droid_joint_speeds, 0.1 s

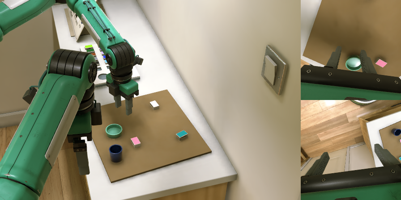R joints 116 56 -86 121 -64 104 -112, 438 -245 327, 0 0 -100, 0 100 0, 110. L joints 102 43 -113 110 93 -73 -79, 546 199 72, 0 1 -100, 59 -81 -1, 45. Torso joints 533. Camera 505 -909 974, 9 78 -62, 99 -13 -1

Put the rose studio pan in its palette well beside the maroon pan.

[0.00, 0.00, 0.00, -0.01, 0.00, 0.00, 0.00, 0.00, -0.17, -0.59, 0.20, -0.36, 0.05, -0.06, -0.54, 0.59, -0.002]
